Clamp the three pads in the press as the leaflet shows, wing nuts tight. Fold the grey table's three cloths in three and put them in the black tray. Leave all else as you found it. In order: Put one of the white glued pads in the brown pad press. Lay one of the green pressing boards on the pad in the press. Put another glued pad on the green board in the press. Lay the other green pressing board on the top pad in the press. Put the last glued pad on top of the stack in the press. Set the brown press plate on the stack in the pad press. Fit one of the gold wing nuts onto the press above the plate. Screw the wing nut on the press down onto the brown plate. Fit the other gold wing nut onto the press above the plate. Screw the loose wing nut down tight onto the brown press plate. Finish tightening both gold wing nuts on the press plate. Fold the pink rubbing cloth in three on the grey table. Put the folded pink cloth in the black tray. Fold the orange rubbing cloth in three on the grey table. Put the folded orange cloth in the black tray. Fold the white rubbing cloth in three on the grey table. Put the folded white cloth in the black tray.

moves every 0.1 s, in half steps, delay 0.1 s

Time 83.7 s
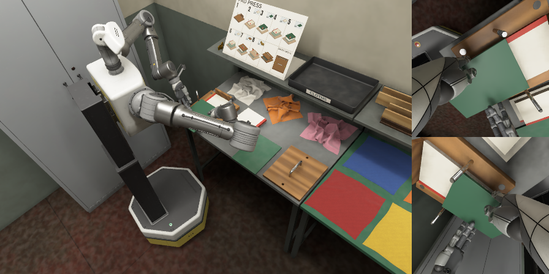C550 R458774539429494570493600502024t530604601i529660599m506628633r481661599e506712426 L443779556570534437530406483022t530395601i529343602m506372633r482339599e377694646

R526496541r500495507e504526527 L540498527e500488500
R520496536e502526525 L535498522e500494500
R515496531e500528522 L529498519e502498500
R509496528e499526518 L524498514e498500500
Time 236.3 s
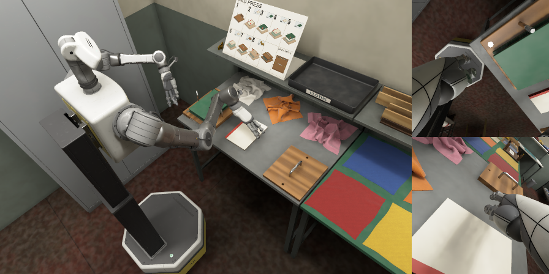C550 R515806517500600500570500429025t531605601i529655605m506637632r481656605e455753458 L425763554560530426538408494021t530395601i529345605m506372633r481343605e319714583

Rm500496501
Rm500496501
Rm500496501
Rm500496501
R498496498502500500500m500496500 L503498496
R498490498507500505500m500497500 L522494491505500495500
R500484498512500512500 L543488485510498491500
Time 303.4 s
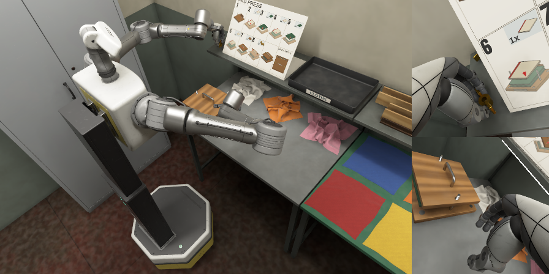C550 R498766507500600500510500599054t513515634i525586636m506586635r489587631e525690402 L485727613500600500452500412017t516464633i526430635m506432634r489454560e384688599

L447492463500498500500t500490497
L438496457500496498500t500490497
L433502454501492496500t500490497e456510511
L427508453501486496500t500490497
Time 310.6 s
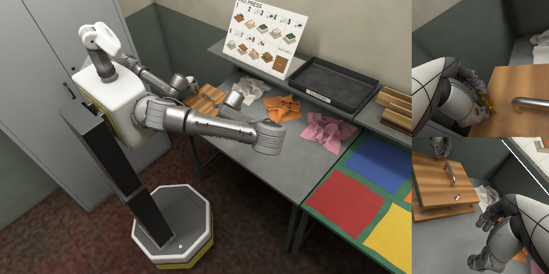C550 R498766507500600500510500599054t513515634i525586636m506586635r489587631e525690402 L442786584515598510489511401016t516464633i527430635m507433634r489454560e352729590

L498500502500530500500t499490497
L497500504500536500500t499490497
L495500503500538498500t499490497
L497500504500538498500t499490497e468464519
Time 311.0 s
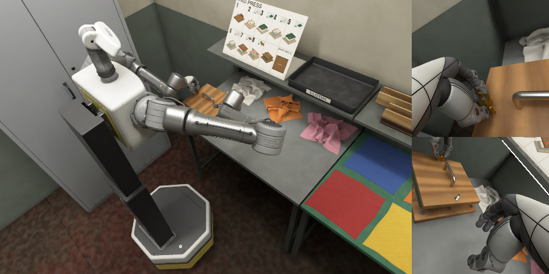C550 R498766507500600500510500599054t513515634i525586636m506586635r489587631e525690402 L442786584516598507470512405016t516464633i527430635m506433634r489454560e346723594

L497500504500538500500t499490497
L497500504500538500500t499490497
L497500504498538500500t499490497
L497500504498538500500t499490497e475464514
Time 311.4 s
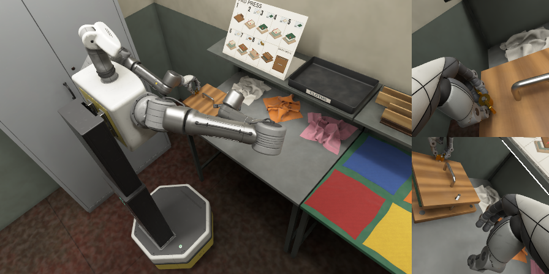C550 R498766507500600500510500599054t513515634i525586636m506586635r489587631e525690402 L442786584518598503446512417016t516464633i527430635m506433634r489454560e340716597

L499500504500538500500t499490497
L499500504500538498500t499490497
L499500504500538498500t499490497
L499500504500538500500t499490497e490466511
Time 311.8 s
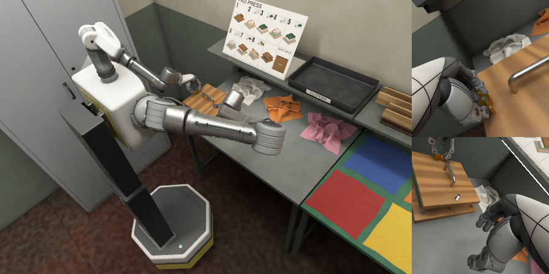C550 R498766507500600500510500599054t513515634i525586636m506586635r489587631e525690402 L443786585518598498426512434016t516464633i527430635m506433634r489454560e336709599

L499500504500538500500t499490497
L499500504498538500500t499490497
L499500504498538500500t499490497
L501500504500538500500t499490497
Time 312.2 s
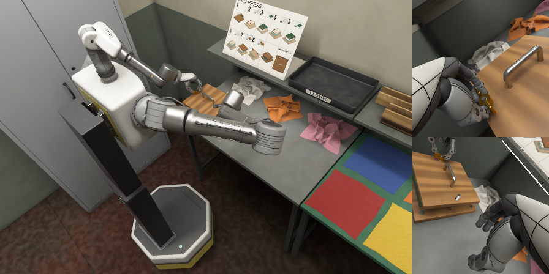C550 R498766507500600500510500599054t513515634i525586636m506586635r489587631e525690402 L443786585516598493411512457016t516464633i527430635m506433634r489454560e334703601

L502502502500538500500t499490497
L502502502500536500500t499490497
L502502502500536500500t499490497
L502502502500538500500t499490497
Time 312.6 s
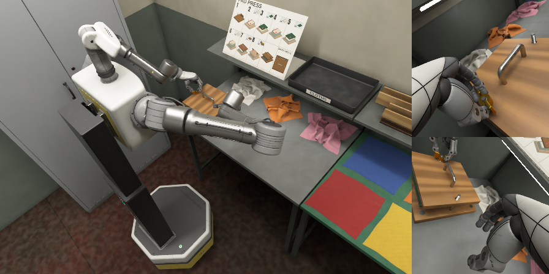C550 R498766507500600500510500599054t513515634i525586636m506586635r489587631e525690402 L443787586514598489402512482016t516464633i527430635m506433634r489454560e337697603

L502502502500536500500t499490497
L500502502500522500500t499490497
Lt499490497
L498500502500502500500t499490497
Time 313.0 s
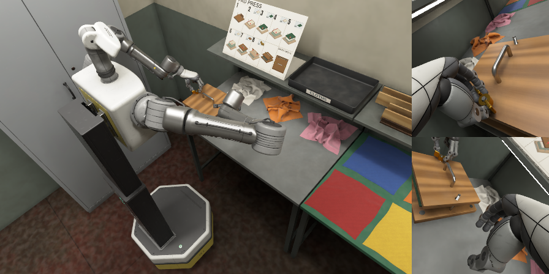C550 R498766507500600500510500599054t513515634i525586636m506586635r489587631e525690402 L444787586512598486401512502016t516464633i527430635m506433634r489454560e340693604

Lt499490497
L500502500t499490497i498507498
Lt499493498i498506499m500502500
L500500500t500497500i499502500m500501500
Lt500501500i500499500m500499500
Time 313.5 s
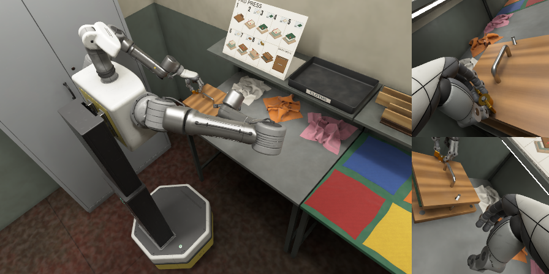C550 R498766507500600500510500599054t513515634i525586636m506586635r489587631e525690402 L444786586512598486401512502017t516465634i527430635m506433634r489454560e341692604

hold
L498500500i500499500m500499500
L498498500t500501500i500498500m500498500
Lt500503500i500496500m500496500
Lt499508500i499492500m501492500r500501503
L498484500i499492500m501490501r500502506
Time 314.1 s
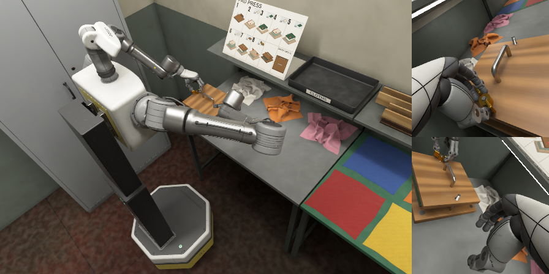C550 R498766507500600500510500599054t513515634i525586636m506586635r489587631e525690402 L444787586512598486401512502026t515469634i527425635m506429634r489454561e340692605

L498468500t499506500i498494500m501491501r500503507
L498460500500492502500i498497500m501494501r500501506
L500462498501484504500r500500505
L498474500501476504500i500501500m500500501r500500503e504480503
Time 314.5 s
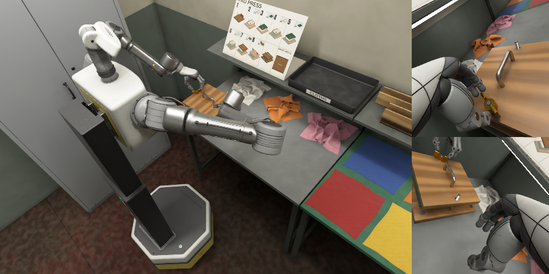C550 R498766507500600500510500599054t513515634i525586636m506586635r489587631e525690402 L444781586511598487401511498039t514475634i525419635m507420635r489456568e340688605

L498484502503470505500i501504500m499503500e504494501
L498492502503466507500i501505500m499504500r500500501
L498494500503466507500
L498496500503468507500
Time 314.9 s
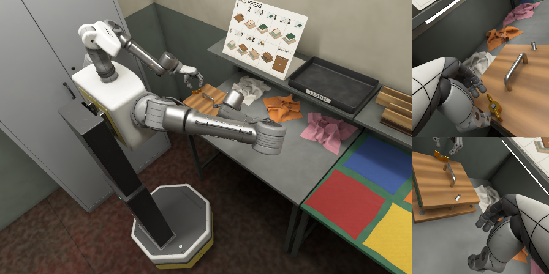C550 R498766507500600500510500599054t513515634i525586636m506586635r489587631e525690402 L443778587509599491404507474036t514475634i526423635m506423635r489456571e340686605

L498496502505466507500
L500494502505466507500
L500494500505466507500
L498494500503468507500e530504501
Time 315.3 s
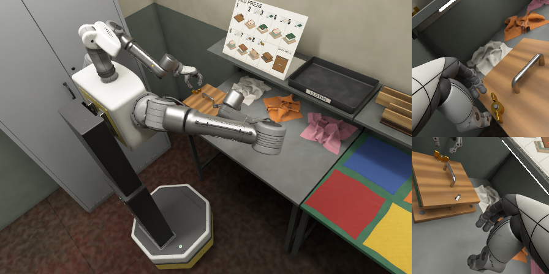C550 R498766507500600500510500599054t513515634i525586636m506586635r489587631e525690402 L443777588507600495411504454035t514475634i526424635m506423635r489456571e342687605

L498494500503470507500
L498494502503472507500
L500494500503474505500
L500496502503476505500
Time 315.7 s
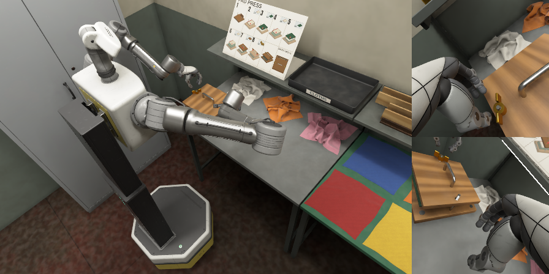C550 R498766507500600500510500599054t513515634i525586636m506586635r489587631e525690402 L443776588503600498424501435035t514475634i526424635m506423635r489456571e348688606

L500496502503478505500
L500494500503482505500
L498496500504486503500e522498500
hold
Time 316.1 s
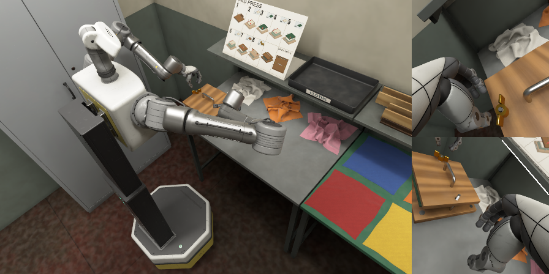C550 R498766507500600500510500599054t513515634i525586636m506586635r489587631e525690402 L443776589501600500434500425035t514475634i526424635m506423635r489456571e352689605

hold
hold
Lt500498501i500496501
Lt503482500i501479500m501488503r500501505
Lt509452490i502454493m500458502r499496530
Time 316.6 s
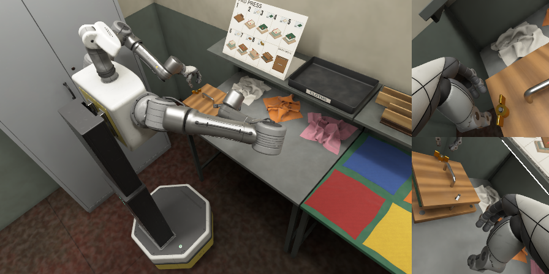C550 R498766507500600500510500599054t513515634i525586636m506586635r489587631e525690402 L443776589501600500434501424036t515474634i526421636m506423636r489456571e352689605

Lt513433475i503436476m499437493r495456557
Lt513441469i501449475m498430474r491398536
Lt508464475i501470478m498459479r491395502
Li500488489m499482487r498433477
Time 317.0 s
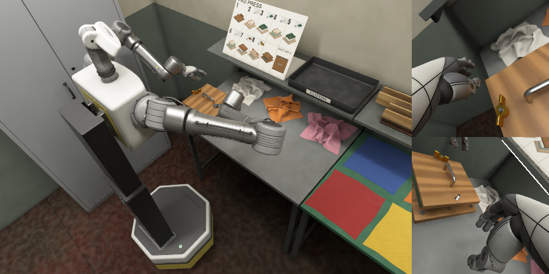C550 R498766507500600500510500599054t513515634i525586636m506586635r489587631e525690402 L443776589501600500434501425038t529401607i528351611m505343619r481366623e352689605

Lt500499499i499499499m499494494r501488492
Lt498508503i493522518m499516510
Lt496523500i490557531m499566519r502545520
Lt494540489i491585524m501604489r506590499
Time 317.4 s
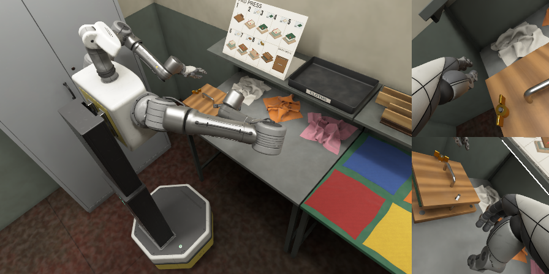C550 R498766507500600500510500599054t513515634i525586636m506586635r489587631e525690402 L443776589501600500434501424021t529405605i522371627m504364630r482362621e352689605

Lt494545483i497575509m503589452r507595461
Lt496532487i500542499m502544448r505559445
Lt499513490i501517497
Lt500504496m500501493
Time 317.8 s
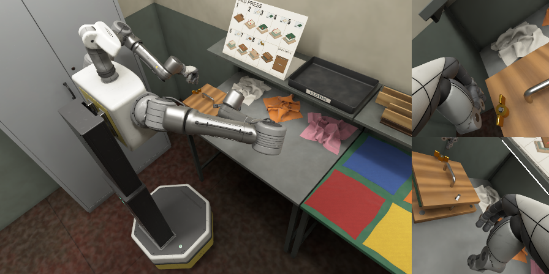C550 R498766507500600500510500599054t513515634i525586636m506586635r489587631e525690402 L443776589501600500434501424000t523449590i518442636m506452582r489457578e352689605

Lt500503497i501506498r500500494
L496506499r500499496
L490520498i501505499m500500499
L490530500i500503499
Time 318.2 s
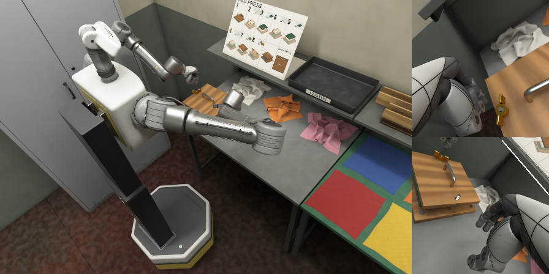C550 R498766507500600500510500599054t513515634i525586636m506586635r489587631e525690402 L442777589500600500434501424000t523452587i519448635m506453581r489456572e352690605

L496534501i500501500
L504532501
L511524498
L517512497
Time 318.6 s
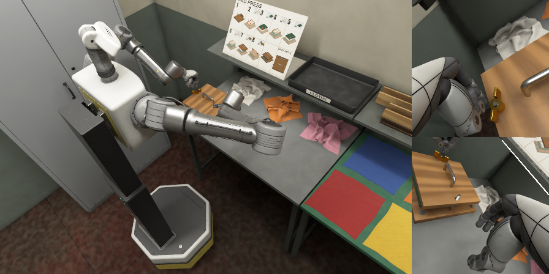C550 R498766507500600500510500599054t513515634i525586636m506586635r489587631e525690402 L443784589500600500434500425000t523452587i519448635m506453580r489456572e353695604

L520504491
L521500485
L519498481e531502497
L514498478
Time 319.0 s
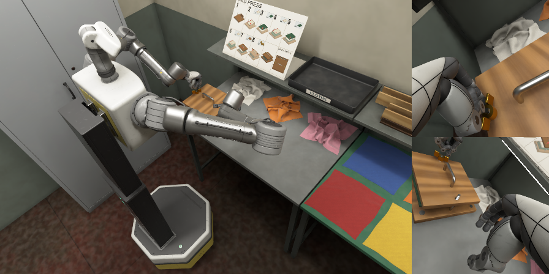C550 R498766507500600500510500599054t513515634i525586636m506586635r489587631e525690402 L447785587500600500435501424000t523452587i519448635m506453580r489456572e358697604

L509498473500500500500i500501500
L501498470
L495498469
L489498470i500502499
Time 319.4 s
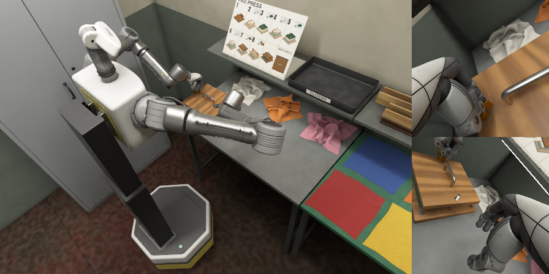C550 R498766507500600500510500599054t513515634i525586636m506586635r489587631e525690402 L449785582500600500435501424000t523452587i518447635m506453580r489456572e360698603

L482500475i500503499
L477500480i500502499
L472500487
L471500493
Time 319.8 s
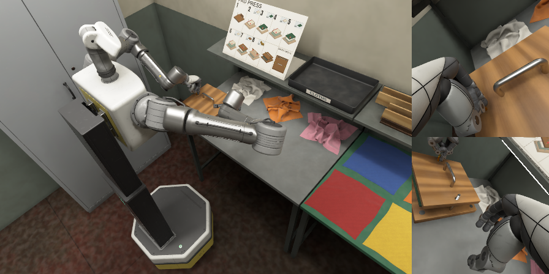C550 R498766507500600500510500599054t513515634i525586636m506586635r489587631e525690402 L445785578500600501435501424000t523452587i519449634m506453580r489456572e359700603

L469500501
L470498507e479488505
L473498514
L479498519
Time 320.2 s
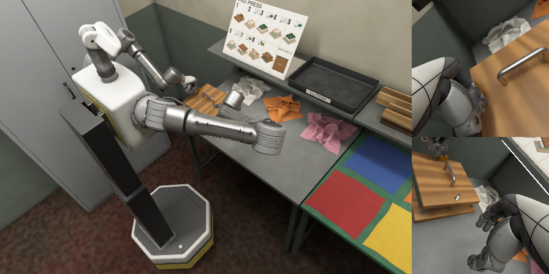C550 R498766507500600500510500599054t513515634i525586636m506586635r489587631e525690402 L439785579500600500434501424000t522453587i519451634m506453580r489456572e354698603

L484500524
L489498527
L495498528i499497501
L504498527
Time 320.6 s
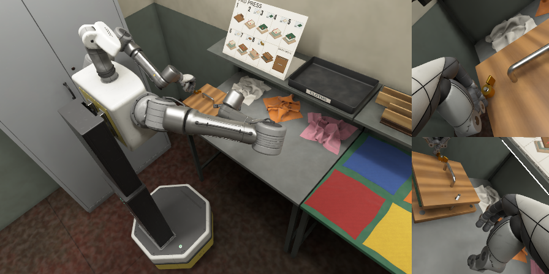C550 R498766507500600500510500599054t513515634i525586636m506586635r489587631e525690402 L437785584500600500435500424000t522453587i519452633m506453580r489456572e350697604

L510498524
L516500523
L521500518i499496501e520494501
L523498510
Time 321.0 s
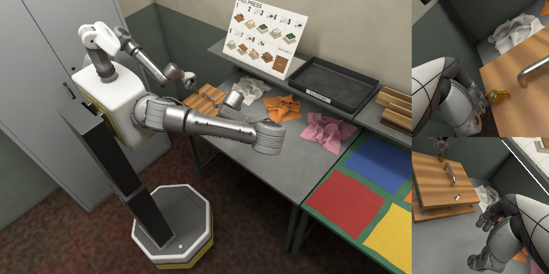C550 R498766507500600500510500599054t513515634i525586636m506586635r489587631e525690402 L440785589500600500435500424000t522453587i519452633m506453580r489456572e351695604

L526498502i499495501
L527498494
L526498488i499495502
L521498485i499494502
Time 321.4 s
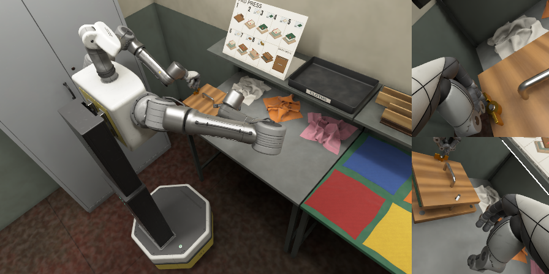C550 R498766507500600500510500599054t513515634i525586636m506586635r489587631e525690402 L446785589500600500435500424000t522453587i519450634m506453580r489456572e356696604

Li499494502
Li499496501
hold
hold
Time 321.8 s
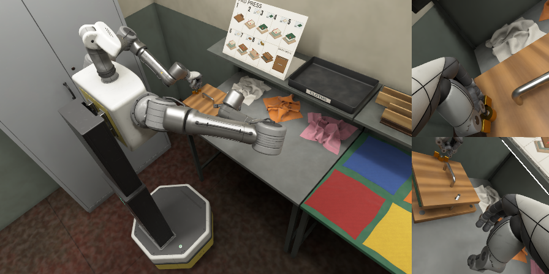C550 R498766507500600500510500599054t513515634i525586636m506586635r489587631e525690402 L447785588500600500435500424000t523452587i518444636m506453580r489456572e357697604

L504498487i500499500
L511498473i500500499
L508498463i500501499e523508496
L498498463i500503499e517506497
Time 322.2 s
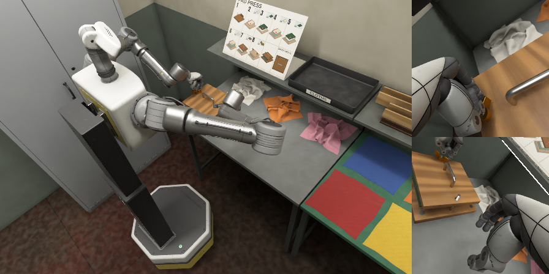C550 R498766507500600500510500599054t513515634i525586636m506586635r489587631e525690402 L449785584500600500435500424000t523452587i518442636m506453580r489456572e360698603

L486498465i501505499e504504499
L474500471i501506499
L467500480i501507498
L463500490
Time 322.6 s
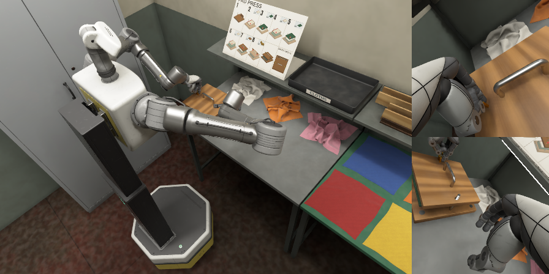C550 R498766507500600500510500599054t513515634i525586636m506586635r489587631e525690402 L445785578500600501435501424000t523452587i518443636m506453580r489456572e359699603

L463500502
L465500512i500503499
L472500524
L479500531i500502500
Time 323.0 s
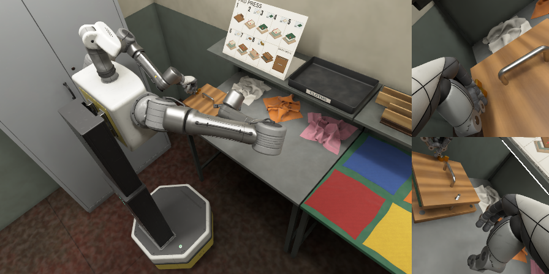C550 R498766507500600500510500599054t513515634i525586636m506586635r489587631e525690402 L439785580500600500434501425000t523452587i519449634m506453580r489456572e352698604

L490500535i501504499
L500498536e495480505
L511498532
L522498528
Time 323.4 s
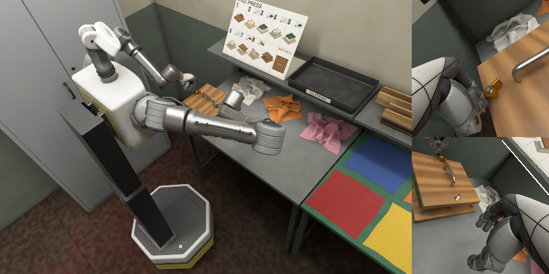C550 R498766507500600500510500599054t513515634i525586636m506586635r489587631e525690402 L438785587500600500435500424000t522452587i520454633m506453580r489456572e350695604

L529498519i499499500
L533498510
L533498495i499497501
L533498483i499496502
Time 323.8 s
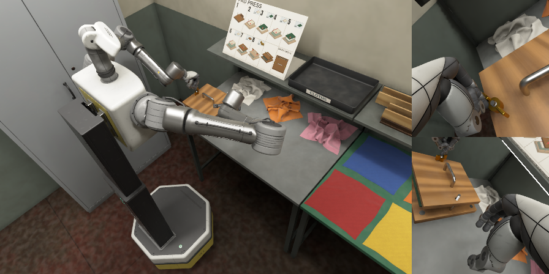C550 R498766507500600500510500599054t513515634i525586636m506586635r489587631e525690402 L444785589500600500435500424000t523452587i519453632m506453580r489456572e355696604

L527500472i499497501
L520500465i499498501e533508495
L509498461i499498501
L496498461i499500500
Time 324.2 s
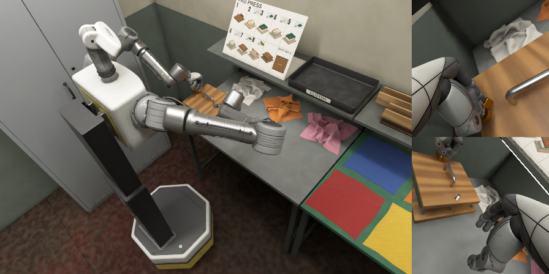C550 R498766507500600500510500599054t513515634i525586636m506586635r489587631e525690402 L449785584500600500435501424000t523452587i518445635m506453580r489456572e361697603

L484500465i500502499
L474500471
L467500480i500503499
L463500490i499500500
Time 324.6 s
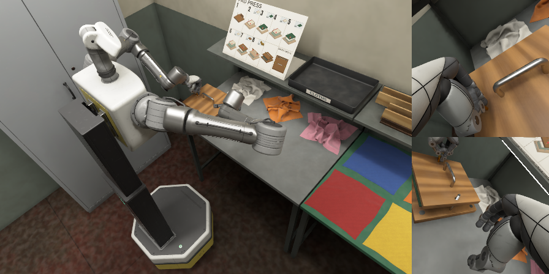C550 R498766507500600500510500599054t513515634i525586636m506586635r489587631e525690402 L445786578500600501435501424000t523452587i519449634m506453580r489456572e359700603

L463500502i499499500
L465500512i499500500e473486506
L472498522
L479498529i499499500
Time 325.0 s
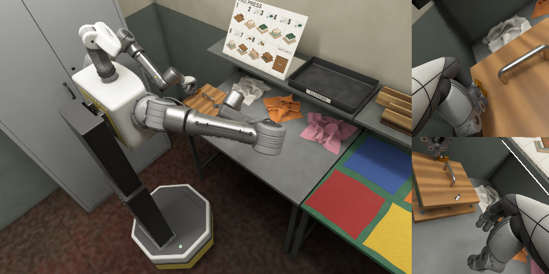C550 R498766507500600500510500599054t513515634i525586636m506586635r489587631e525690402 L438786580500600500434501424000t523452587i519449634m506453580r489456572e353698604

L490500535
L500498536i499498500
L513498533i499497501
L522498528i499497501
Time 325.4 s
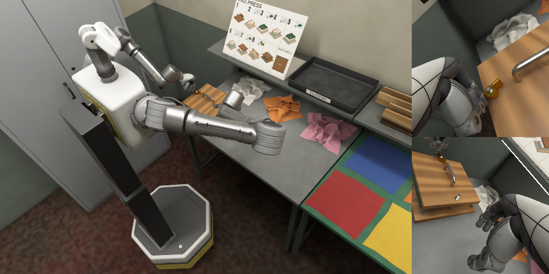C550 R498766507500600500510500599054t513515634i525586636m506586635r489587631e525690402 L438786586500600500435500424000t522453587i519452633m506453580r489456572e350696604

L530498517
L533500508i499496501e533498499
L533500495
L531498487i499496501
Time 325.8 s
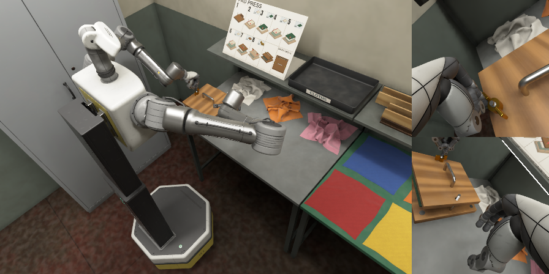C550 R498766507500600500510500599054t513515634i525586636m506586635r489587631e525690402 L445786589500600500435500424000t522453587i519451634m506453580r489456572e355696604

L518496487i499495501
L508496491i498495502
Li498494502
Li499496501
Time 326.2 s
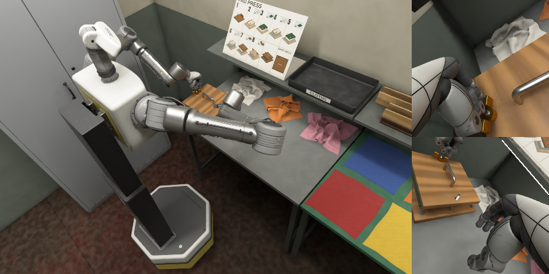C550 R498766507500600500510500599054t513515634i525586636m506586635r489587631e525690402 L447786588500600500435500424000t523452587i518447635m506453580r489456572e358696604

hold
Li500501500
L501500494i501503499
L505500483i501504499
